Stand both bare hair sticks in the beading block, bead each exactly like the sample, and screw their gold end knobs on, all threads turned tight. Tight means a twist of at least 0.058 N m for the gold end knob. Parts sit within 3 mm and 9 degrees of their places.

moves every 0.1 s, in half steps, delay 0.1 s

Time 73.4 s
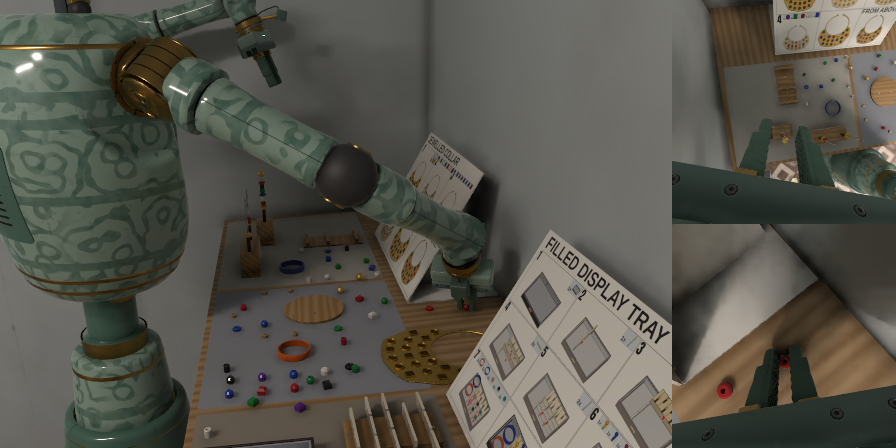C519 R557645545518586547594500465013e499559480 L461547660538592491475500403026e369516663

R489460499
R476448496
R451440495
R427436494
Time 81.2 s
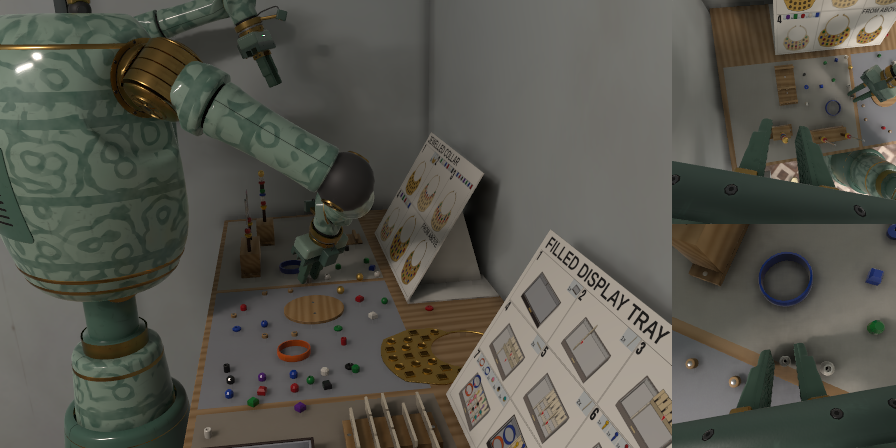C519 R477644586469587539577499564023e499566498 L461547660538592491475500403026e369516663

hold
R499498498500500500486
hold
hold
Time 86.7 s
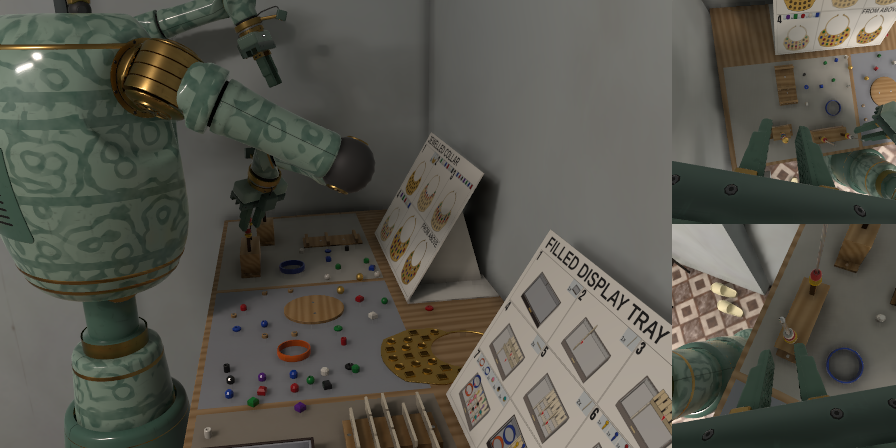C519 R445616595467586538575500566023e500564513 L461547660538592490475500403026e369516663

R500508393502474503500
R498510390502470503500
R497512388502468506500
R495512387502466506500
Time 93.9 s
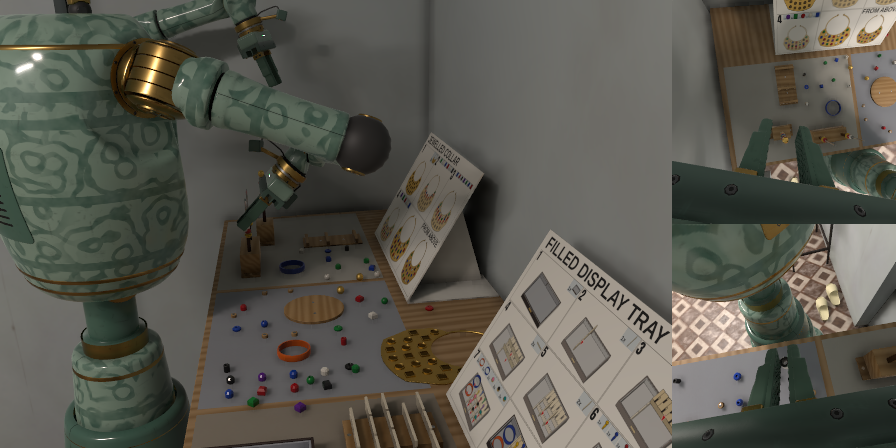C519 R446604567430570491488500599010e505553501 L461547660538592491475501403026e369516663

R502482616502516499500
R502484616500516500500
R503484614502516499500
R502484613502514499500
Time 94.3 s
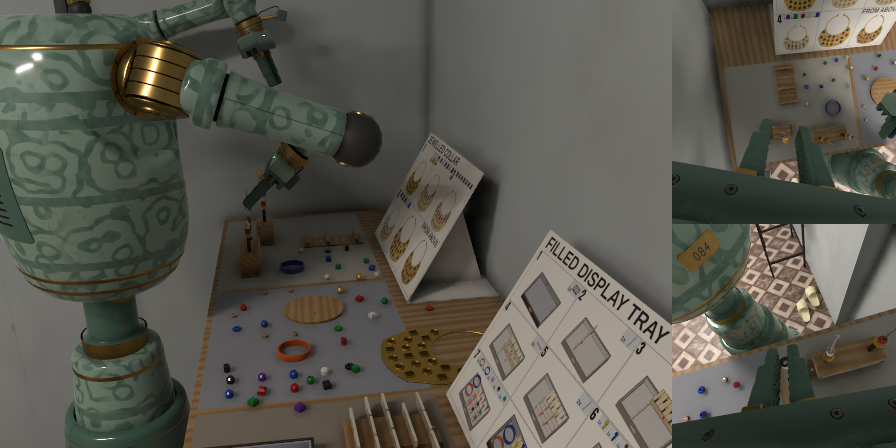C519 R446600591429570498499501600010e503554519 L461547660538592491475501403026e369516663

R501484611502514499500
R503486607502512499500
R503490592502510499500
R503496572502508499500
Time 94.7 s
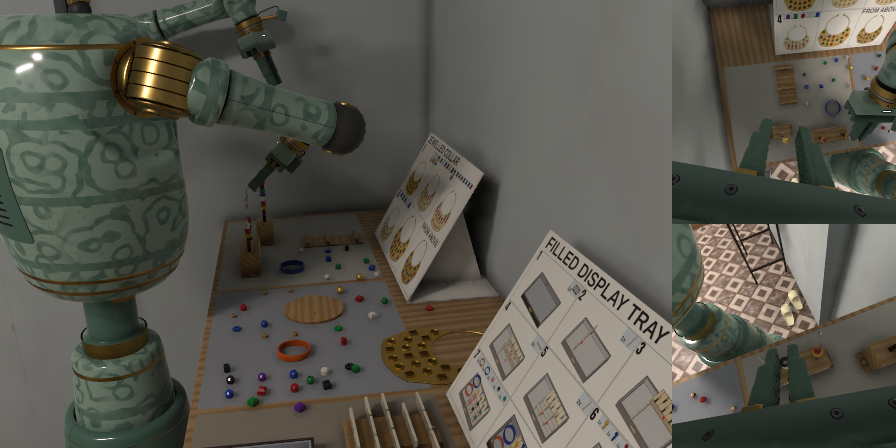C519 R446597613429571504507501600010e497553537 L461547660538592491475500403026e369516663

R502504544
R502510522
R501510507
hold
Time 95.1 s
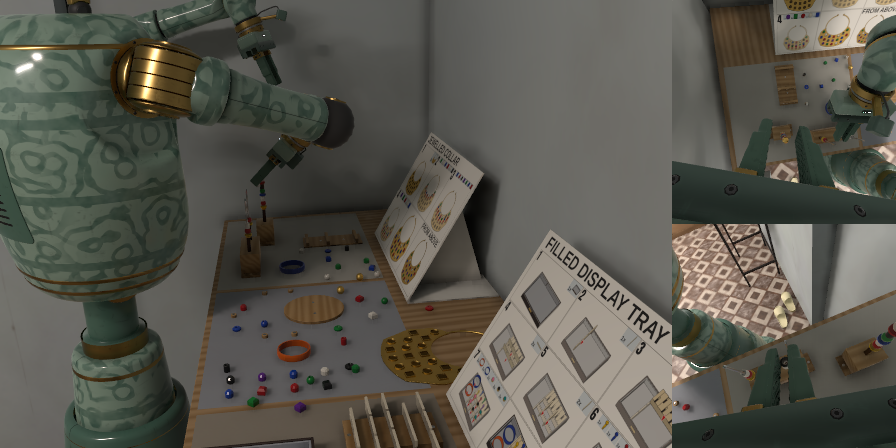C519 R446597622429571506509501600010e493552546 L461547660538592491475500403026e369516663

hold
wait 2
R494498499
R490498500
R488500501
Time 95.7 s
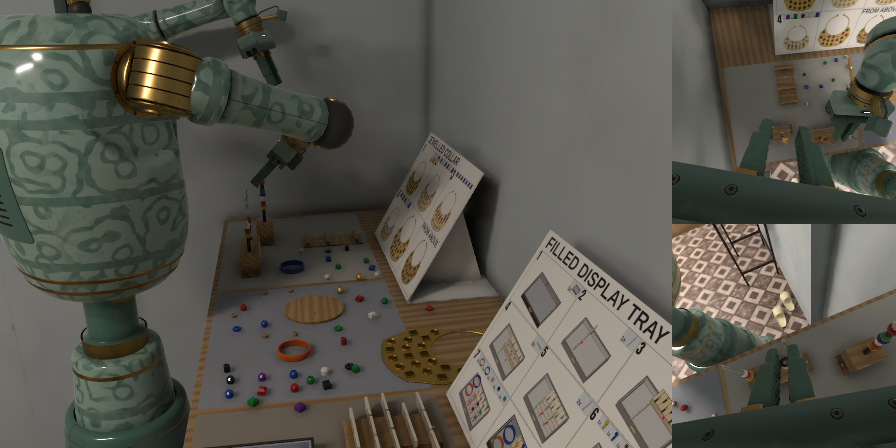C519 R446598622430571507510501600010e493552546 L461547660538592491475500403026e369516663

R488500501
R487498500
R487498500
R488498501
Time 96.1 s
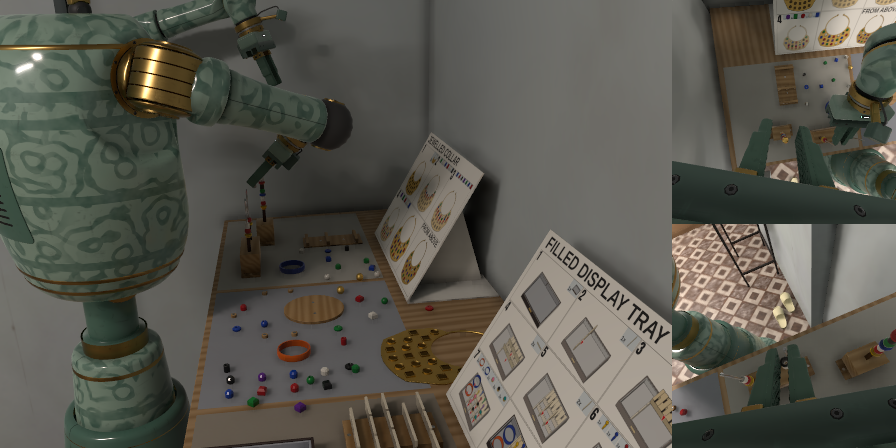C519 R444598622430571506510501600010e492552546 L461547660538592491475500403026e369516663

R488498501
R487498500
R489500499
R489500499
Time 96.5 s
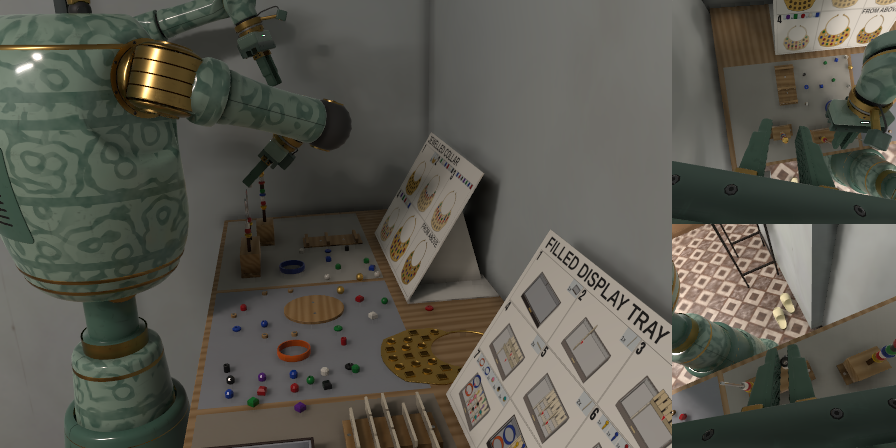C519 R441598622430571506510500600010e491553547 L461547660538592491475500403026e369516663

R490502500
R491504502
R494508499
R499510498
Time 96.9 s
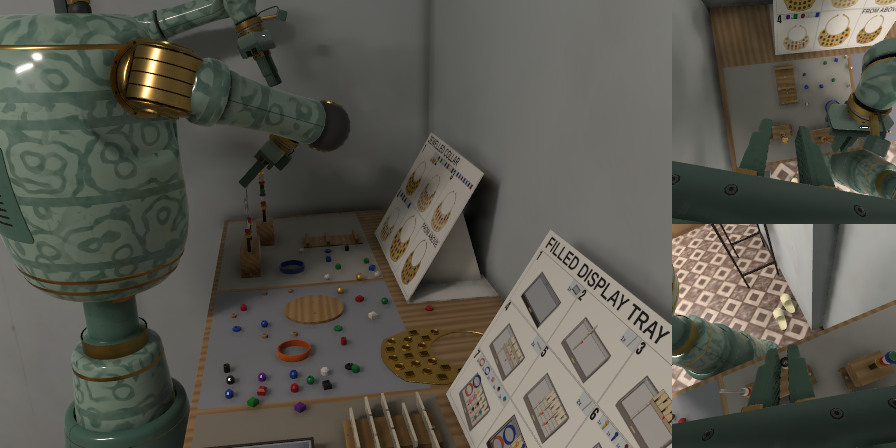C519 R439598623430571506510501600010e491553547 L461547660538592491475500403026e369516663

R499510498
R499508498
R499506498
hold
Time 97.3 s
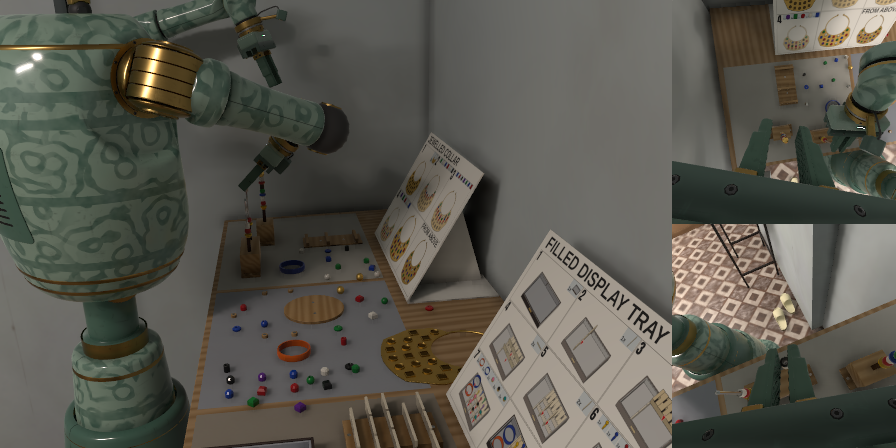C519 R439600622430571506510501600010e490554547 L461547660538592491475500403026e369516663

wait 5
R499498498
hold
hold
R500506500
R500516500
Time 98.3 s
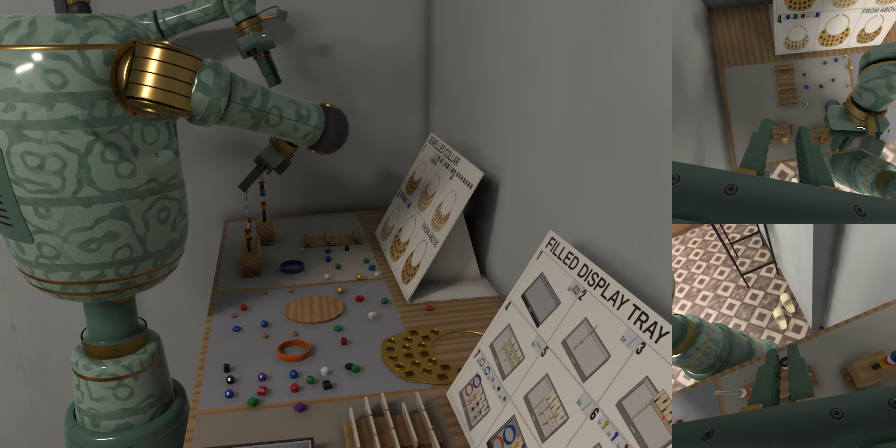C519 R439601622430571507510500600010e490555547 L461547660538592491475500403026e369516663

R497534500
R497548500
R499556498503500500500
R499554498
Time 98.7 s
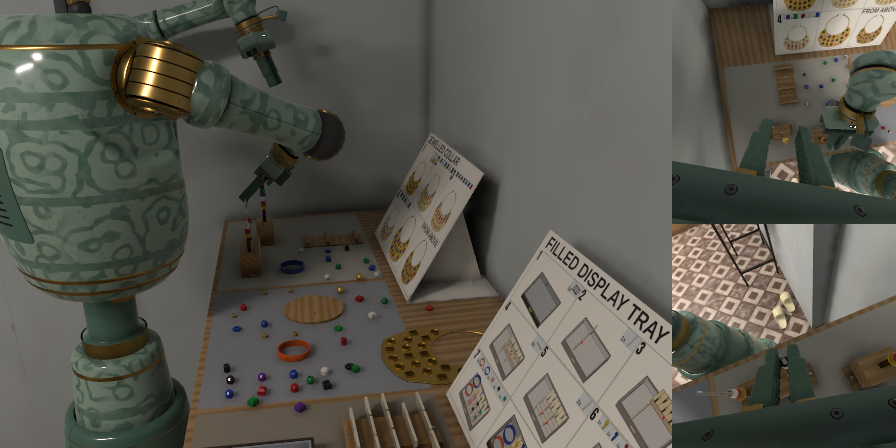C519 R439609623430571506510500600010e488557547 L461547660538592491475500403026e369516663

R499542498500500500500
R499524498500500500513
R499510498
hold
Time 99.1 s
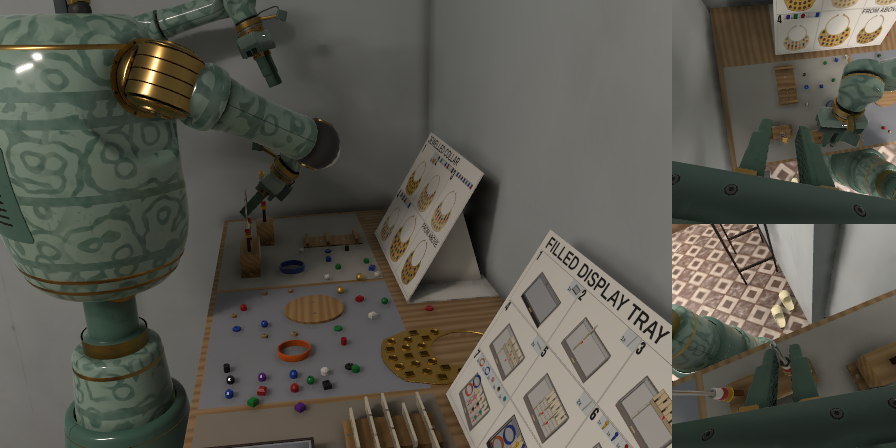C519 R439616622429570507509500600023e486562548 L461547660538592491475500403026e369516663

R500500500
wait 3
R509496498
R519492498499500498503
R536494500499506498500
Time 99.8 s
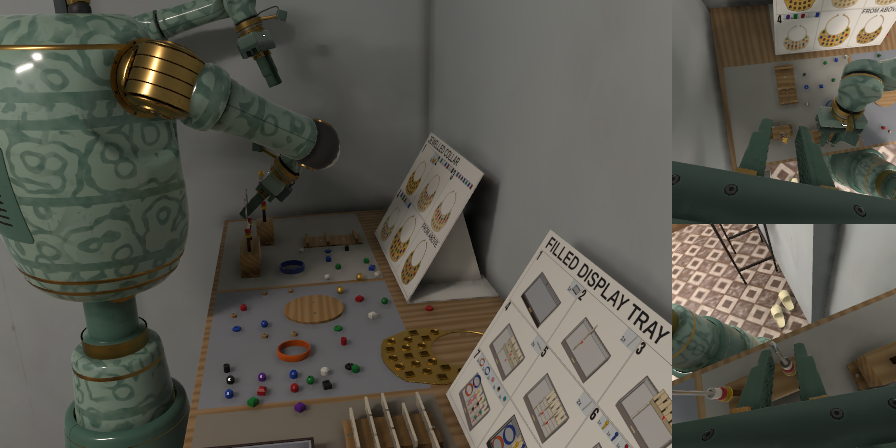C519 R439616622429570507510500600023e486562548 L461547660538592491475500403026e369516663

R550500502500514497500
R565512508499532493500
R573522512497550490500
R574528513496562488500
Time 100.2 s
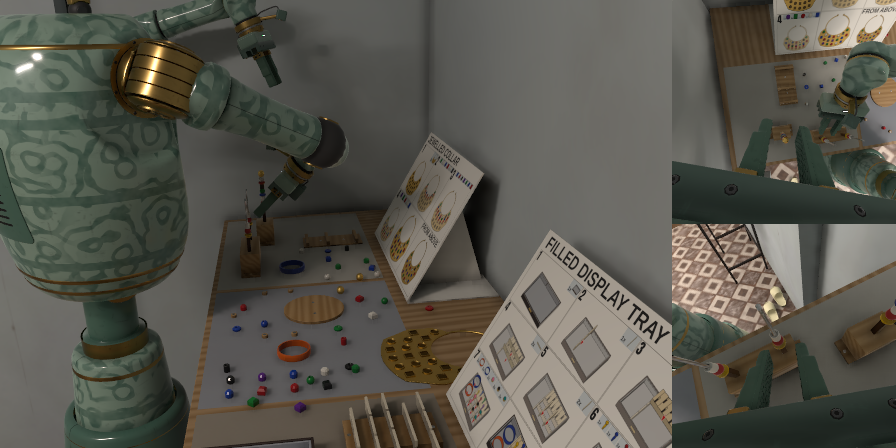C519 R449617623433572515521500598026e489561544 L461547660538592491475500403026e369516663

R572528515496564488500
R568528515494566489500
R565528515494566489500
R565530515493566491500
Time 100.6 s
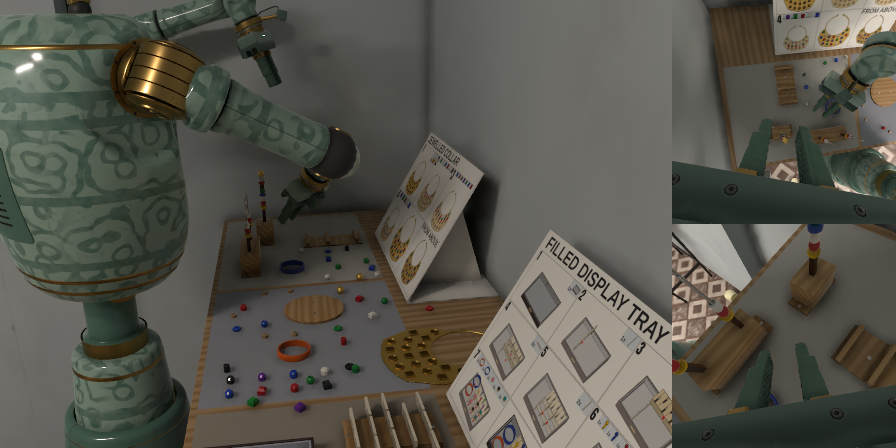C519 R465623626451578538562501578026e493564534 L461547660538592491475500403026e369516663

R567532514491566492500
R568534515489564493500
R567538514489560493500
R557542511491548495500
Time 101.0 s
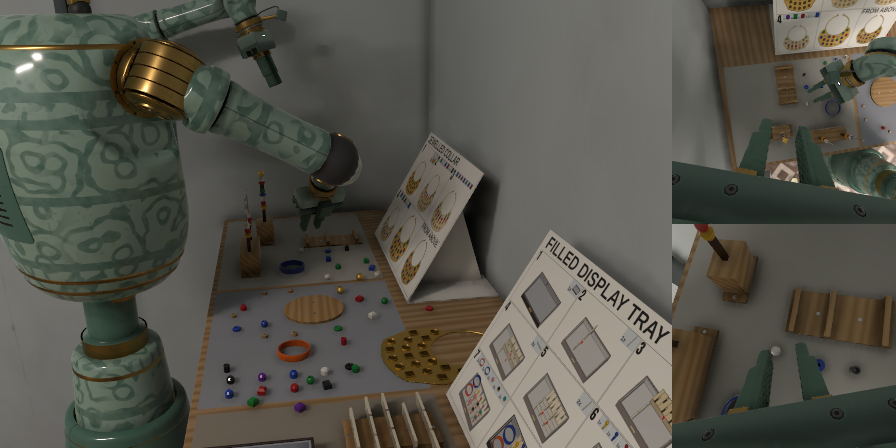C519 R479630629477584550591501542026e493565531 L461547660538592491475500403026e369516663

R541542506493534498500
R521532504496518498500
R508524501
hold
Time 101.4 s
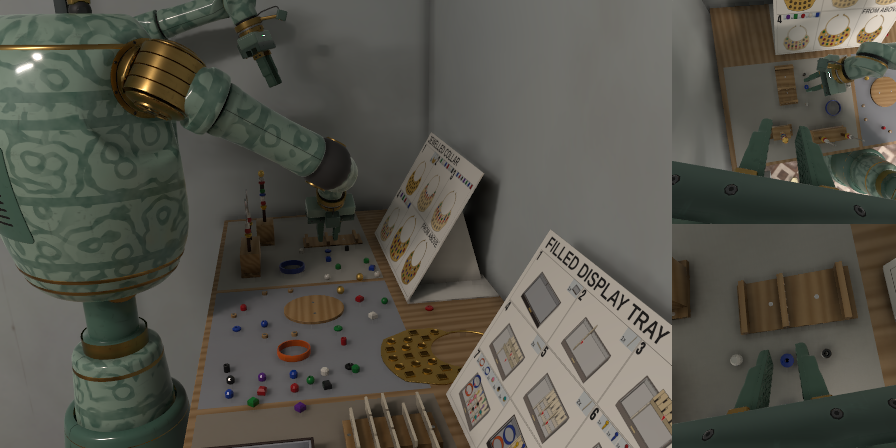C519 R488638631491586549599501517026e490568534 L461547660538592491475500403026e369516663

R499504498
hold
hold
R497504500
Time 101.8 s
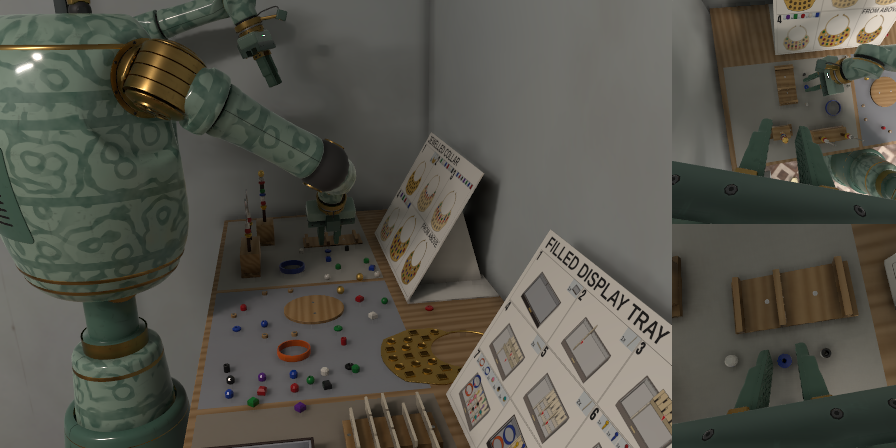C519 R488640631492587549599500517026e489569535 L461547660538592491475500403026e369516663

R496510501
R496516501
R497520500
R496518498
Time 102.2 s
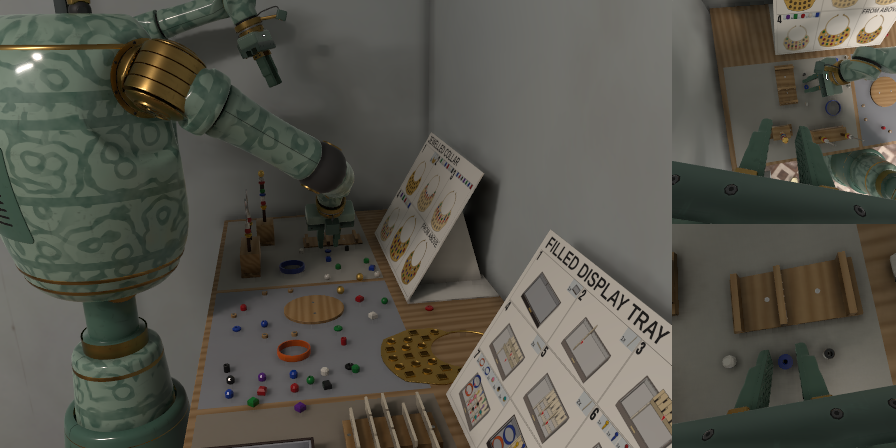C519 R488642631492587549599500517026e488570535 L461547660538592491475500403026e369516663

R497514500
hold
hold
R502500499502500499487
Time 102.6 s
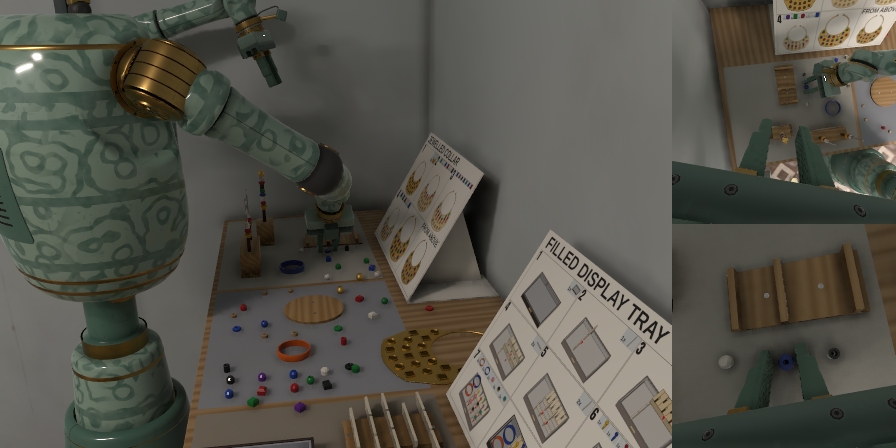C519 R487645631492587549599500517026e487571536 L461547660538592491475500403026e369516663

hold
hold
hold
hold
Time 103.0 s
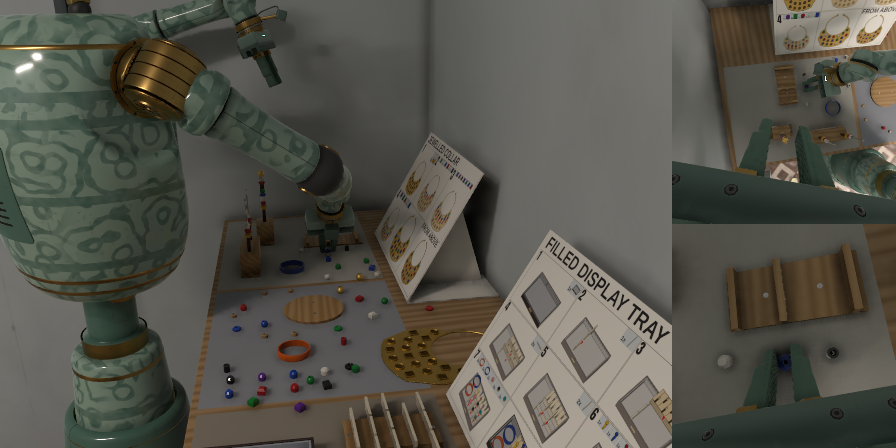C519 R487645631492586550599500517015e487571536 L461547660538592491475500403026e369516663

R498492501
R497482500
R490464497500498500500
R481452495500494500500
